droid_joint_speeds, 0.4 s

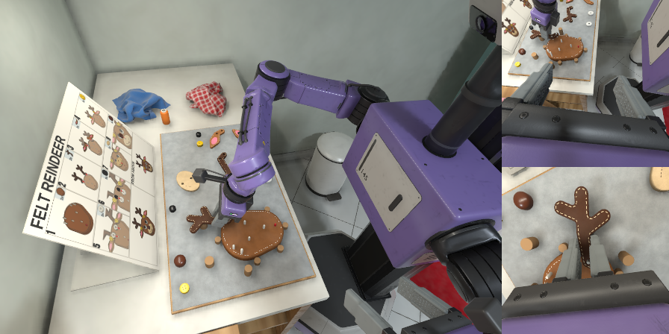R joints 100 21 88 97 46 107 50, 528 -16 57, 35 -5 -94, -13 -99 0, 18. L joints 148 110 74 133 111 103 -79, 302 254 239, 17 -82 -55, -98 -9 -18, 94. Torso joints 581. Base. Camera 539 332 661, -15 -63 -76, -98 17 6

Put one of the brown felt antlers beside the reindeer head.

[-0.03, 0.00, -0.02, 0.01, -0.02, -0.03, 0.03, 1.00, 0.00, 0.00, 0.00, 0.00, 0.00, 0.00, 0.00, 0.00, 0.000, 0.000, 0.000, 0.000]
